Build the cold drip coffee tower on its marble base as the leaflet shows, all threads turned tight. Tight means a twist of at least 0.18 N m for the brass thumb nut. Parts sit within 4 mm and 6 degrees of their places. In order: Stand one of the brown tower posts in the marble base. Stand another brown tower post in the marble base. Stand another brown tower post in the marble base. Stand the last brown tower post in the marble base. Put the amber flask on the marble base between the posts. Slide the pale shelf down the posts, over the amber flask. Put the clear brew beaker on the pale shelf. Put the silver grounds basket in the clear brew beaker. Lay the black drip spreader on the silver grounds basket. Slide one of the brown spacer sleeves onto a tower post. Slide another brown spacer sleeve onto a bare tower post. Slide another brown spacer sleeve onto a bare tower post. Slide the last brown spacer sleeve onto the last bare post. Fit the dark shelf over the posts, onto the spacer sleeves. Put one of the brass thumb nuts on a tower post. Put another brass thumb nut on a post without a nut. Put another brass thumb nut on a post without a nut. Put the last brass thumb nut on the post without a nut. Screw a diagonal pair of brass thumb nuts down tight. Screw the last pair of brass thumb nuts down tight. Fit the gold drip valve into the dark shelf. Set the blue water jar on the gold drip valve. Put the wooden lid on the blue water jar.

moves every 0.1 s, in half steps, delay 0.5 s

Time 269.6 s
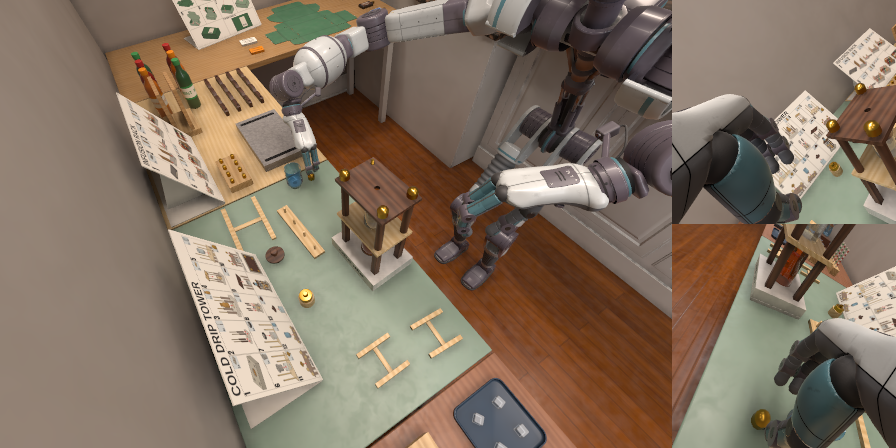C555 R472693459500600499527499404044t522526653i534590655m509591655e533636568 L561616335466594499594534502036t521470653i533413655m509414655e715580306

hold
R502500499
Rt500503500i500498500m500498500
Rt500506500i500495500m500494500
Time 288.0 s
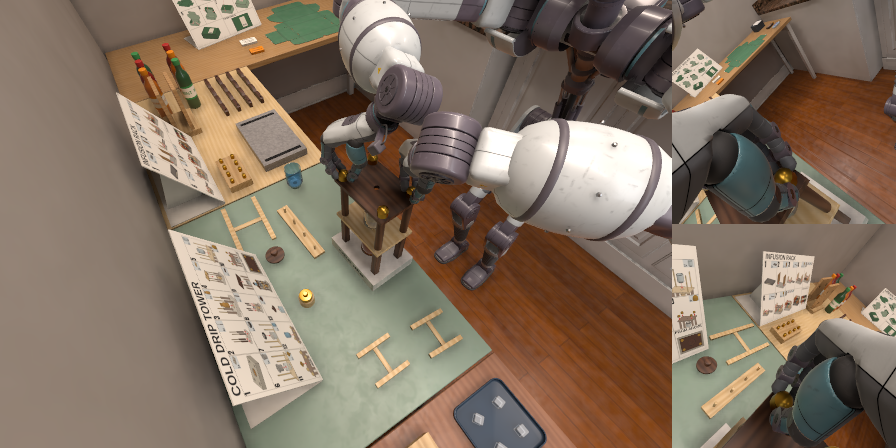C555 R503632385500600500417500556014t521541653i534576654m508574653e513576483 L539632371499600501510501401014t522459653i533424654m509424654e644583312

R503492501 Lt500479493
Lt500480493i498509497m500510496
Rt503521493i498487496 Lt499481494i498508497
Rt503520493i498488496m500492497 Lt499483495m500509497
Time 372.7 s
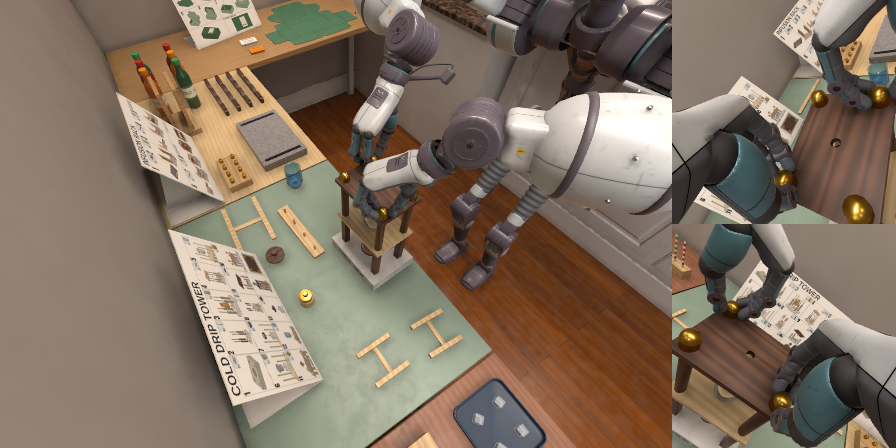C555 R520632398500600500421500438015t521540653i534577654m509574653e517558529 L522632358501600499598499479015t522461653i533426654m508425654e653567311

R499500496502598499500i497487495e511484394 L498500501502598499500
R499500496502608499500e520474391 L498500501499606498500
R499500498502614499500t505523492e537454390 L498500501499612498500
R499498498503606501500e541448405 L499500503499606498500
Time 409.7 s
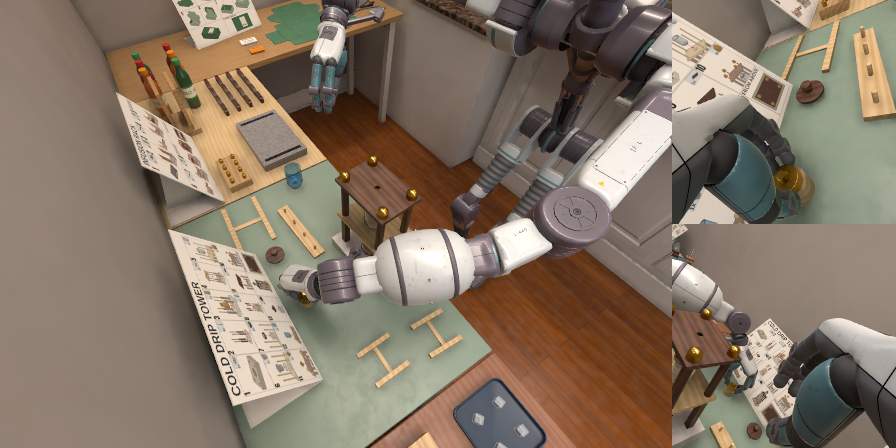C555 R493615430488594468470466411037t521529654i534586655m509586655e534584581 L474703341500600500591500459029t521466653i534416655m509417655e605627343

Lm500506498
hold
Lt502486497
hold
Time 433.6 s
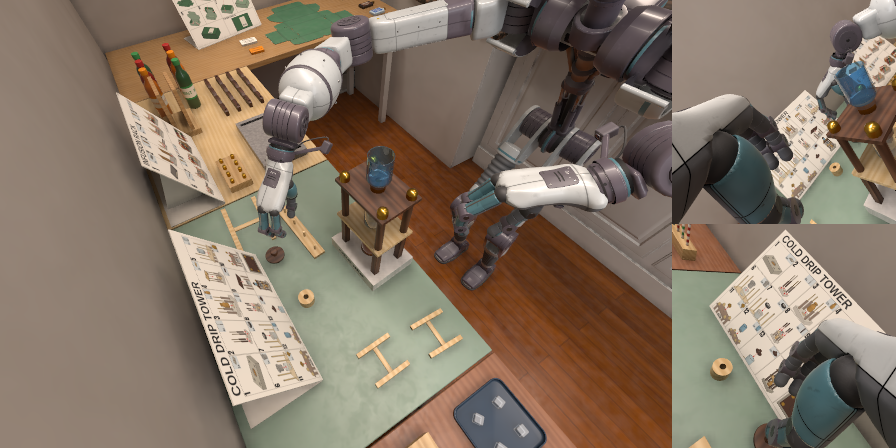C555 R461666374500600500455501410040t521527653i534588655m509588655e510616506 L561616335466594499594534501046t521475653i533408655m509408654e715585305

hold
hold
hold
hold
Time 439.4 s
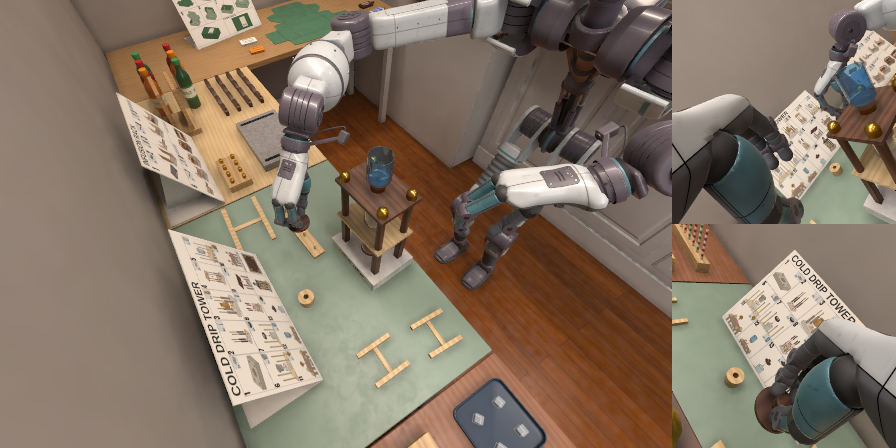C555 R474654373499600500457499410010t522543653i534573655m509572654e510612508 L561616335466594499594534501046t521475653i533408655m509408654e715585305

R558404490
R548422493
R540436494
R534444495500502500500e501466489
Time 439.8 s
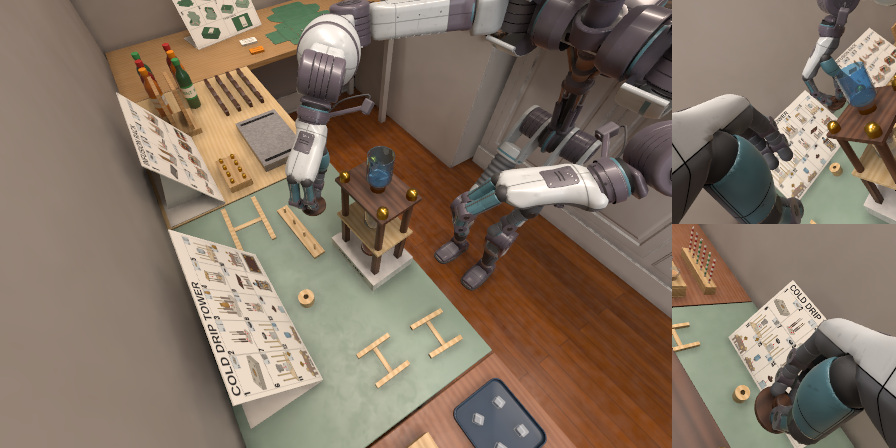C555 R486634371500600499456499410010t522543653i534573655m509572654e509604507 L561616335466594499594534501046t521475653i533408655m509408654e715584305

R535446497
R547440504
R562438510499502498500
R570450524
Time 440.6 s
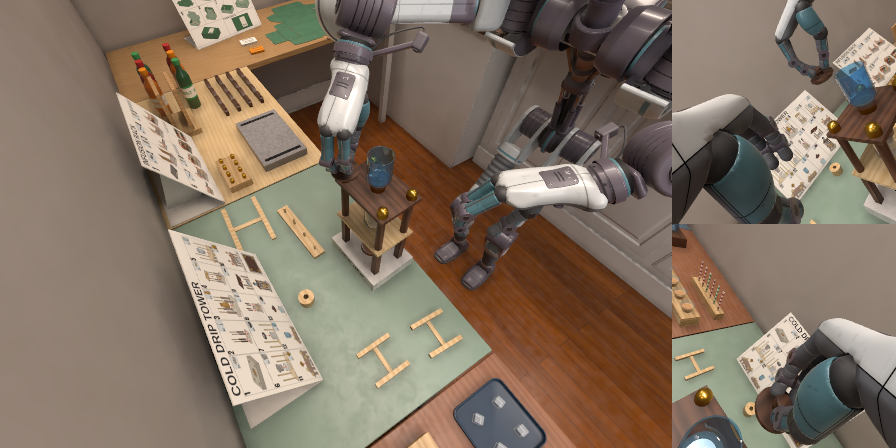C555 R505605370499600500454500411009t521543653i534573655m509572654e509589502 L561616335466594499594534501046t521475653i533408655m509408654e715584305

R509510508
hold
Rt502518494
hold
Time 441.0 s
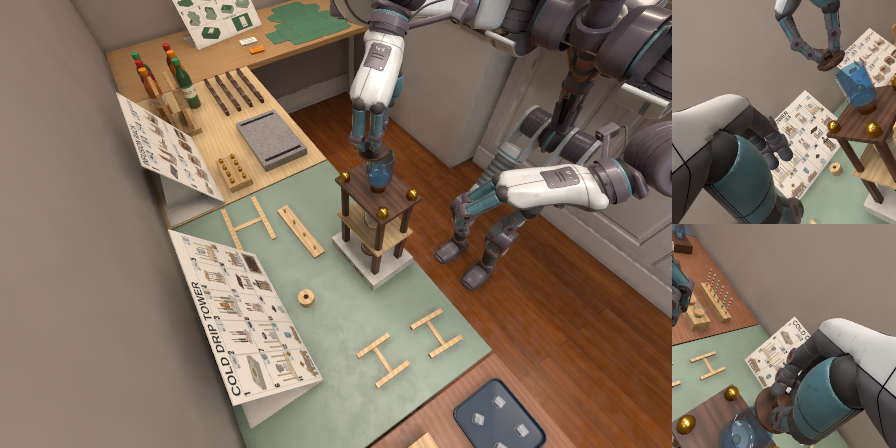C555 R518598376499600500452499412009t521543653i534573655m509572654e509585505 L562616335466594499594534501046t521475653i533408655m509408654e715584305

R501504502498500501500
R503510503496500501500
R503514503496500501500
R503514501496500501500
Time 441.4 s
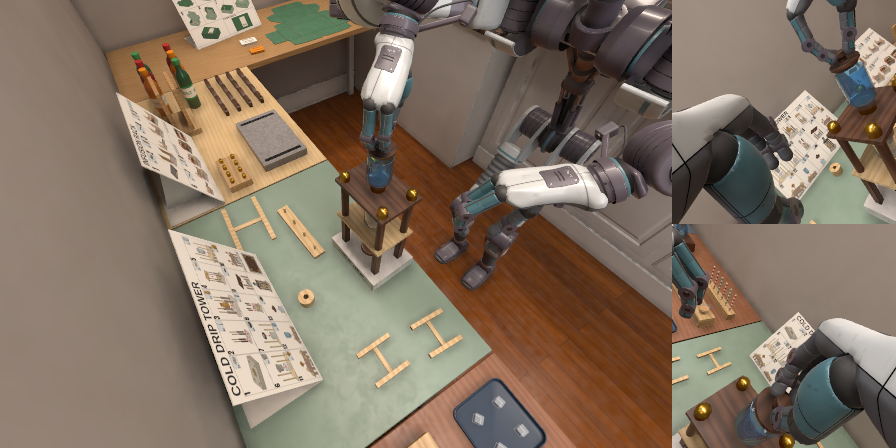C555 R522601378500600500451500413009t521543653i534573655m509572654e509586507 L561616335466594499594534501046t521475653i533408655m509408654e715584305

R500514500
R500514500
R500510500
hold
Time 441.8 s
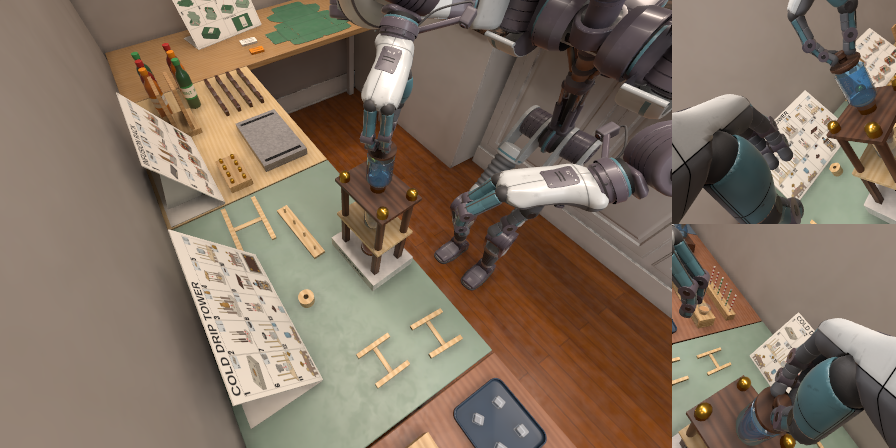C555 R522602379500600499451499413009t521543653i534573655m509572654e509587508 L561616335466594499594534501046t521475653i533408655m509408654e715584305

hold
Rt502514496i499492497m500494498
Rt501505499i500497499m500498499
Rt500499500i500501500m500501500
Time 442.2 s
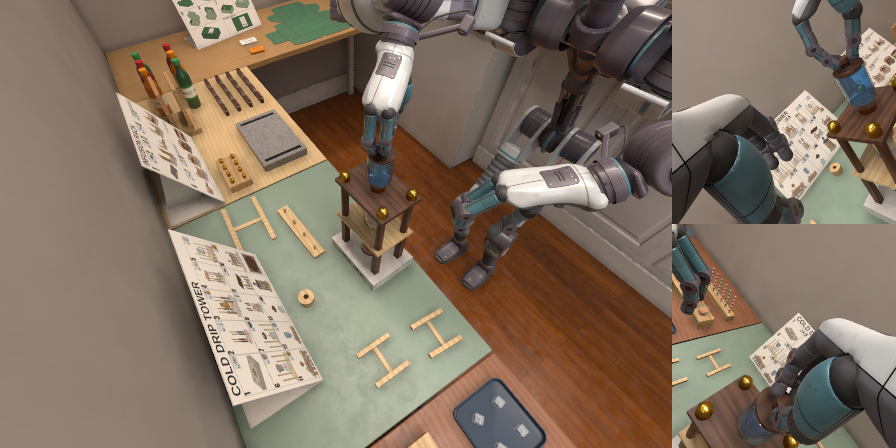C555 R522605379499600497451497413009t521543653i534573655m509572654e509589509 L561616335466594499594534501046t521475653i533408655m509408654e715584305

hold
Rt500499500i499501500m500501500
Ri499501500m500501500
Rt500497500i500503500m500503500
Rt500493500i500508500m500508500
Rt500489500i500512500m500513500
Rt500493500i500508500m500509500
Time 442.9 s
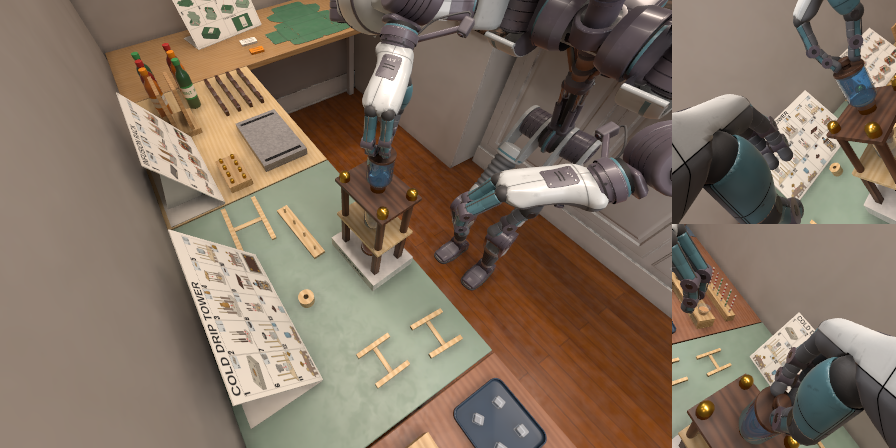C555 R522605379499600497451497413013t521540653i534574655m509574654e509589510 L561616335466594499594534501046t521475653i533408655m509408654e715584305

Rm500504500
hold
R500494500
R497466503
R493438513498498501500t500499500i500501500m500501500
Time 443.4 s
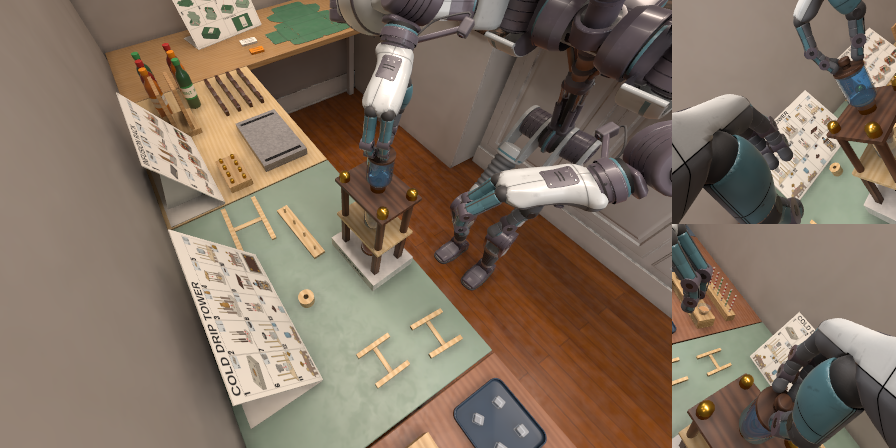C555 R522605379499600497451497413027t521534653i533582655m509582654e509589510 L561616335466594499594534501046t521475653i533408655m509408654e715584305

R478450543493496504500t500497500i500503500m500503500e504484551
R461490577489494506500
R446516603485492507500
R441524611483490507500
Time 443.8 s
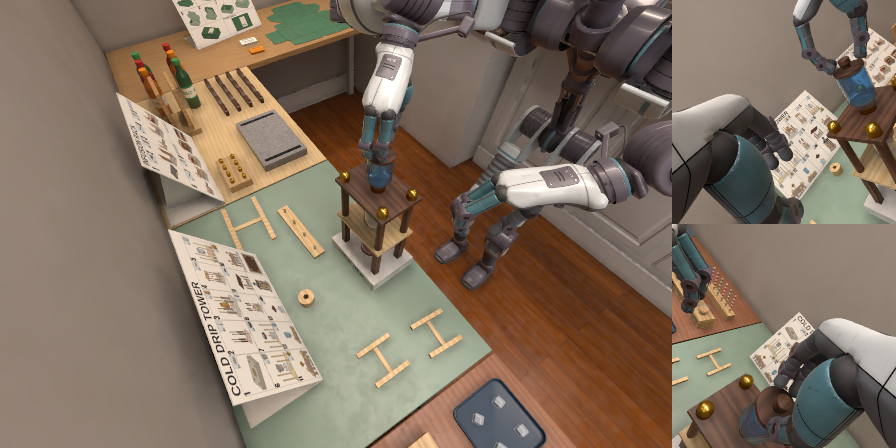C555 R522605379499600497451497413035t521531653i534586655m509586654e509589510 L561616335466594499594534501046t521475653i533408655m509408654e715584305

R440526609483490507500e534540649
R443528606483490507500
R445526603483490507500
R445528605483490507500t501500500
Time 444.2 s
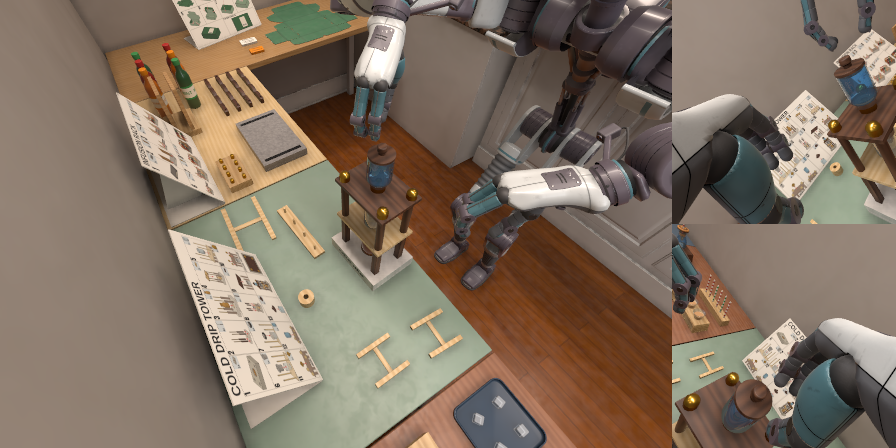C555 R517598388496600492454491412040t521528653i534588655m509588654e509587518 L562616335466594499594534501046t521475653i533408655m509408654e715584305

R443526606483490507500
R446524601483490505500
R464516566
R485506526496498501500
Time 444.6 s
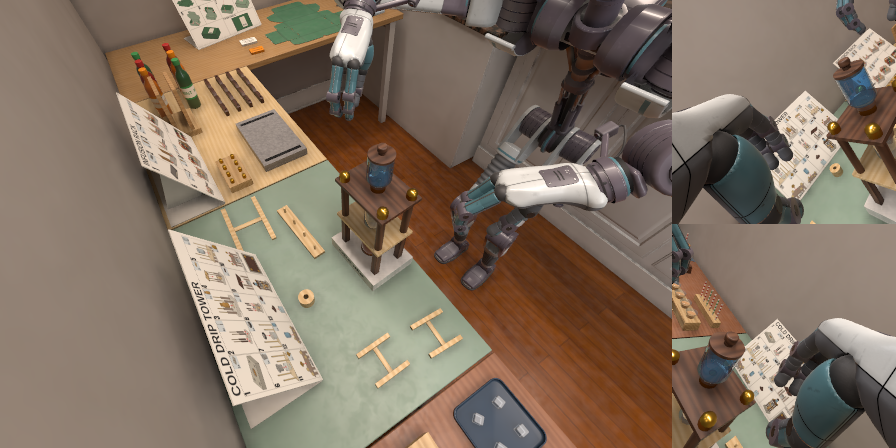C555 R505603409491598480462478410040t521528653i534589655m509589654e515596548 L561616335466594499594534501046t521475653i533408655m509408654e715584305

R499502498
hold
hold
hold
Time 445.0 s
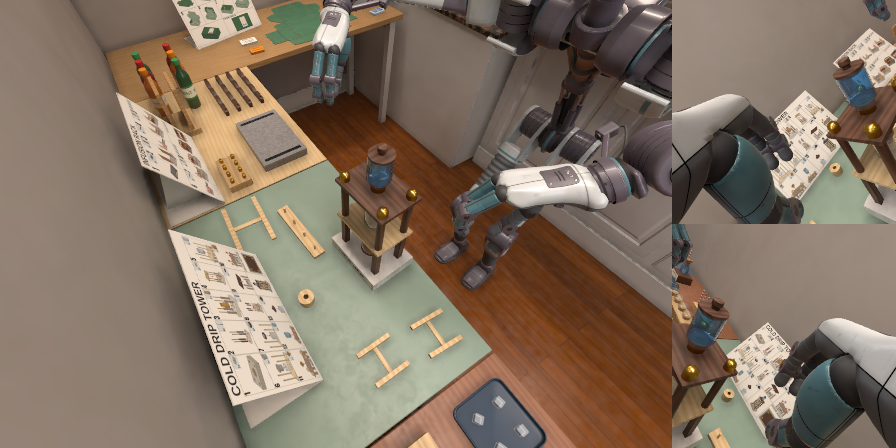C555 R494607429488594468469466411040t521528653i534589655m509589654e528600574 L561616335466594499594534501046t521475653i533408655m509408654e715584305

hold
R501498504
hold
R500500500
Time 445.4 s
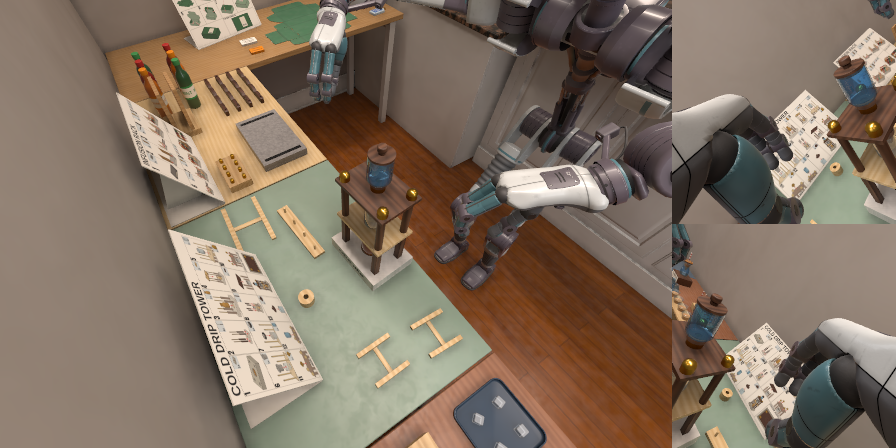C555 R493608430488594468469466411040t521528653i534589655m509589654e531600578 L561616335466594499594534501046t521475653i533408655m509408654e715584305

hold
hold
hold
hold
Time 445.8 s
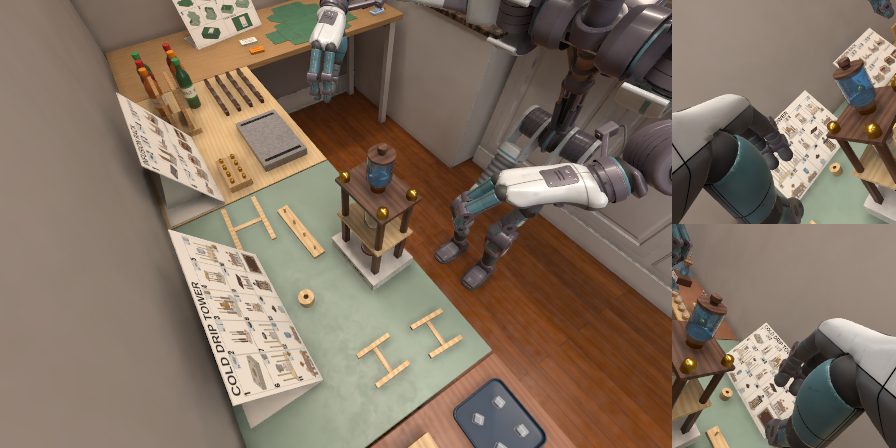C555 R493608431488594468469466411040t521528653i534589655m509589654e531600578 L561616335466594499594534501046t521475653i533408655m509408654e715584305

hold
hold
hold
hold
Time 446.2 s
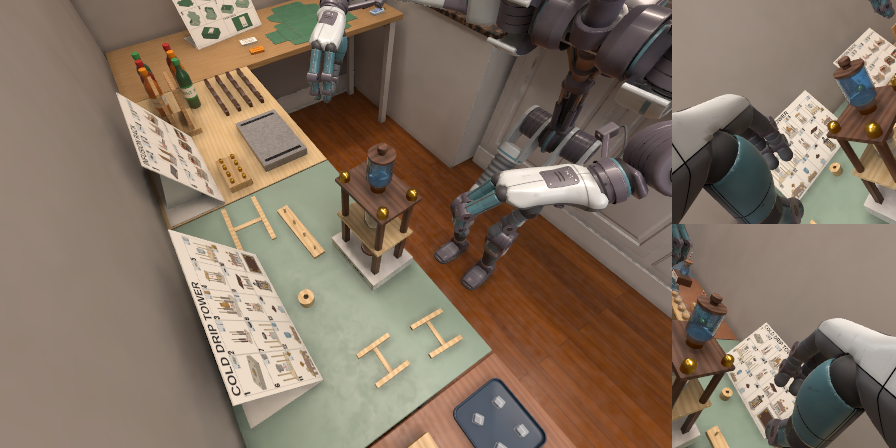C555 R493608431488594468469466411040t521528653i534589655m509589654e531600578 L561616335466594499594534501046t521475653i533408655m509408654e715584305

hold
hold
hold
hold
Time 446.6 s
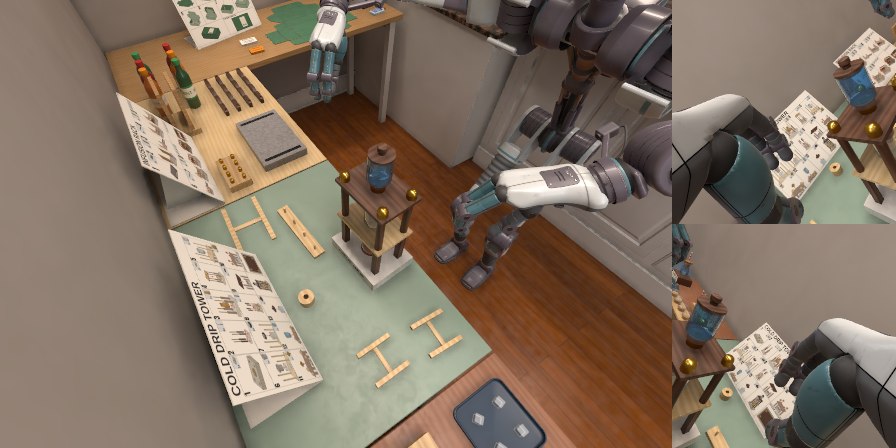C555 R493608431488594468469466411040t521528653i534589655m509589654e531600578 L561616335466594499594534501046t521475653i533408655m509408654e715584305

done
